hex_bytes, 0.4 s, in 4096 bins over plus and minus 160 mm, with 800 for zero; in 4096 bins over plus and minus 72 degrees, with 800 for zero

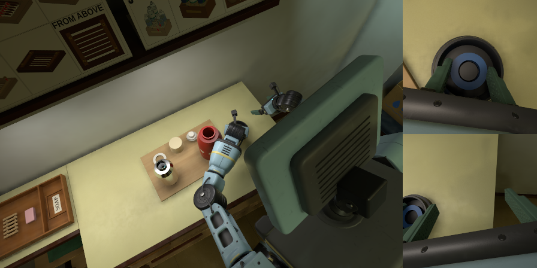R 204 964 676, -45 76 48, 73 0 68, 110. L 79 1028 577, 12 84 53, 98 0 -20, 57. Base. Camera 1853, -9 87 48, 99 10 0

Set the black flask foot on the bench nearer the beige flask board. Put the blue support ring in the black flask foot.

80080080080080080000080D8017EB80080080058D800800800
